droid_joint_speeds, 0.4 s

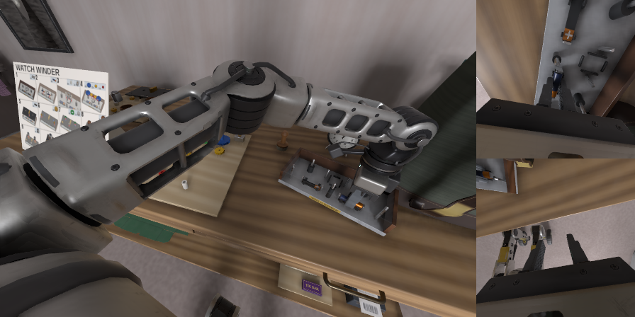R joints 129 73 -109 124 110 -99 42, 329 -291 946, 0 0 -100, 16 -99 0, 44. L joints 97 -11 -108 57 -73 77 -36, 473 -103 811, 0 -1 -100, 98 -19 0, 13. Torso joints 290. Base. Head 27 41. Camera 115 38 1171, 67 34 -66, 45 -89 0

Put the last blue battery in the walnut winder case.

[0.00, 0.00, 0.00, 0.00, 0.00, 0.00, 0.00, 0.60, 0.01, 0.00, 0.01, 0.00, 0.00, 0.01, 0.00, 0.75, 0.001, 0.000, 0.000, 0.000, 0.00, 0.00]
